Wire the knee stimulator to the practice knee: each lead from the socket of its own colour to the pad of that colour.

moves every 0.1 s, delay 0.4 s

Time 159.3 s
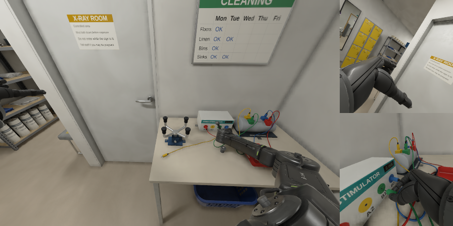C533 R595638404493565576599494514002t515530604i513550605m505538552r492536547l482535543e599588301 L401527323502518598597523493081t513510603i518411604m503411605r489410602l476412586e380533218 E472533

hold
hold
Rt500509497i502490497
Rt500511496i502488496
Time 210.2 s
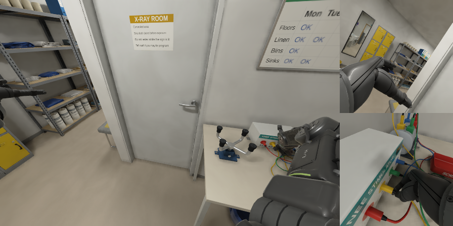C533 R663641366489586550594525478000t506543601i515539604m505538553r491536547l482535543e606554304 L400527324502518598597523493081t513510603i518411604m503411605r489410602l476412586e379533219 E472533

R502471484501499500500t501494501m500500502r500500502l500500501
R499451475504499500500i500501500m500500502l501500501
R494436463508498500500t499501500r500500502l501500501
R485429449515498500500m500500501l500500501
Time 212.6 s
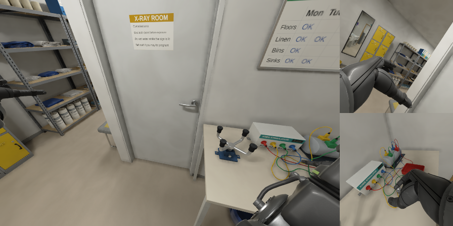C533 R637600316489565575598520497015t512520604i513558606m505537562r491534555l482533550e591501280 L401527324502518598597523493081t513510603i518411604m503411605r489410602l476412586e380533219 E472533

R531530518477531508500e477536565
R527531516476532508500
R525532514476532508500e501541536
R521533512476532508500e516541520
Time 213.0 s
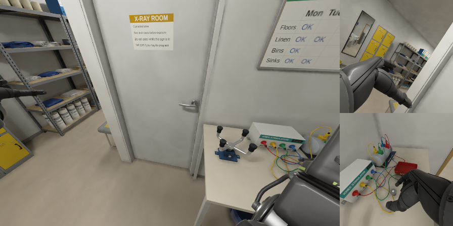C533 R646608320500577564593524471032t512509604i513570606m505537562r491534555l482533550e587506295 L400528324502518598597523493081t513510603i518411604m503411605r489410602l476412586e380533219 E472533

R519533510476532507500e530544507
R516532507477531506500e535549502
R511530506478529506500e538556498
R507526503481525506500e533555496
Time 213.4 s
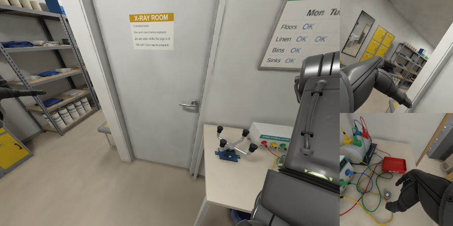C533 R655618325509591540575520437032t512508604i513570606m505537562r491534555l482533550e585518308 L401528323502518598597523493081t513510603i518411604m503411605r489410602l476412586e380533218 E472533

R503520501485520505500e526549495
R502511498491514503500
hold
R500501498
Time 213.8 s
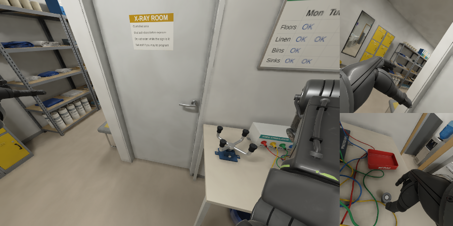C533 R658629327511598514551506414032t512508604i513570606m505537562r491534555l482533550e596534308 L401528323502518598597523493081t513510603i518411604m503411605r489410602l476412586e380533218 E472533

hold
hold
hold
R499505499t500503500i500498500
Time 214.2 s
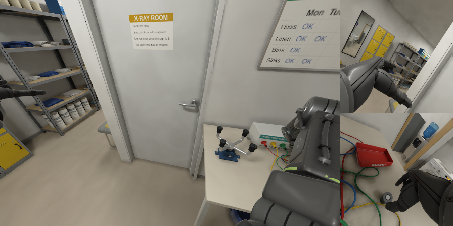C533 R659632326510599505540500408032t512508604i513570606m505537562r491534555l482533550e600542307 L400527323502518598597523493081t513510603i518411604m503411605r489410602l476412586e379533218 E472533

R499512499t500504500
R499518499t500508500i500494500m500500498r500500498l500500499
R500521499t500501500i499500500m500499500r500499500l501500500
R500521499500500500500t500504500i500495500
R500518499t500498500i500500499r500500501l500500501e509518492
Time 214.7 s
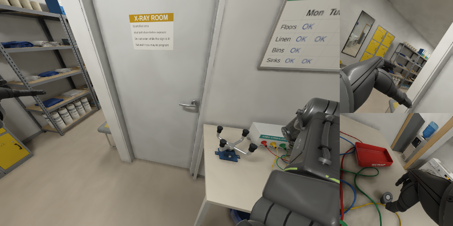C533 R659633327510599505540500408031t512510604i513569606m505537562r491534555l482533550e601543307 L401528323502518598597523493081t513510603i518411604m503411605r489410602l476412586e380533218 E472533

R500512499m500500501
Ri500502500
hold
Rt500503500i500497501
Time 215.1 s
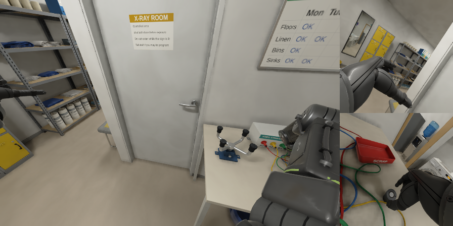C533 R659639327510599504540500408023t513514605i513565606m505536562r491533555l482533550e603549306 L401527323502518598597523493081t513510603i518411604m503411605r489410602l476412586e380533218 E472533

Rt500505500i500495500
Rt500505500i500495500
Rt500505500i500494500
Rt500504500i500495500
